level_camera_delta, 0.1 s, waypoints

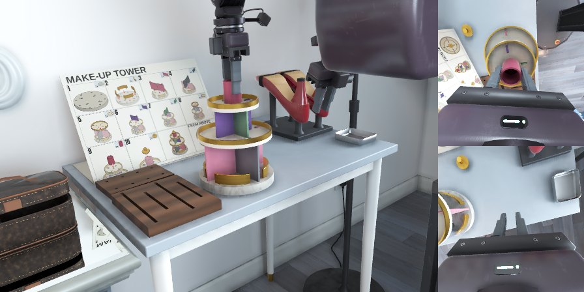R 252 239 987, -15 94 31, 90 0 44, 20. L 22 157 893, 0 100 0, 32 0 -95, 41. Base. Camera 389, -2 32 95, 100 6 0

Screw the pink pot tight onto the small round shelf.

R500500500500499501500 L500501500500557500494 B500500500
